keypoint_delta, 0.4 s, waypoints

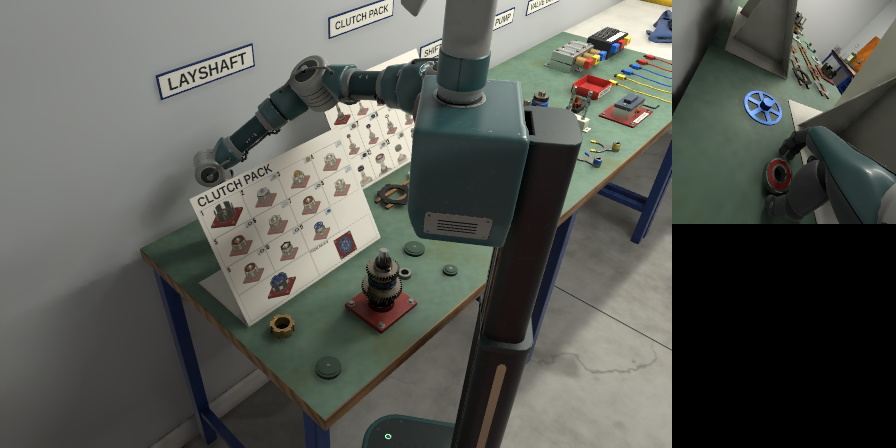R -208 914 1157, 1 100 -1, 97 0 23, 58, tips 15 9 125, 24 83 125, 6 83 125, -10 40 66, -21 39 59. Base. Camera 930, -1 62 78, 100 1 0

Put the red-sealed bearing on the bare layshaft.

R500501501506500501494500498t500505500i500497500m500498500r500500499l500500500
